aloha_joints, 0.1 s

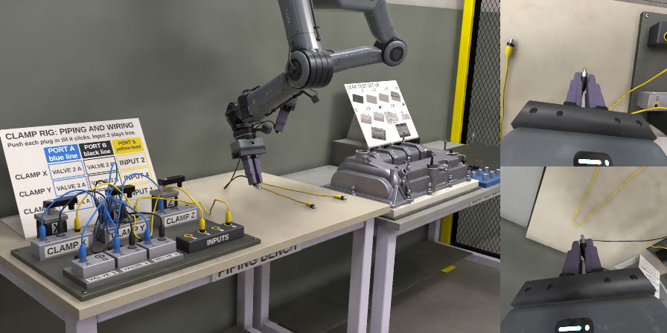R joints -19 37 -41 124 -18 -68 37, 231 -118 214, 24 15 -96, -57 82 -1, 12. L joints -28 11 -20 100 -6 -95 10, 125 195 106, -39 16 -91, 33 94 3, 12. Torso joints 774. Base. Camera -780 1629 537, 53 -82 -22, -84 -55 2
[-0.493, 0.187, -0.356, 1.748, -0.101, -1.656, 0.172, 0.13, -0.333, 0.640, -0.709, 2.166, -0.321, -1.193, 0.640, 0.13, 0.774, 0.000, 0.000, 0.000]

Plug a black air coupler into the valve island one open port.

[-0.569, 0.232, -0.341, 1.904, -0.080, -1.579, 0.201, 0.00, -0.352, 0.761, -0.783, 2.234, -0.088, -1.176, 0.676, 0.00, 0.774, 0.000, 0.000, 0.000]
